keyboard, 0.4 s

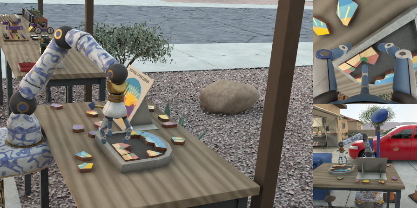R -129 632 1558, -4 100 -2, 64 4 77, 73, tips 0 -44 146, 38 22 147, -39 22 147. Base. Camera 709, 2 30 95, 100 -6 0

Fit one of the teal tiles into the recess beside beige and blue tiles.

> a58 s17 i1 q15 l1
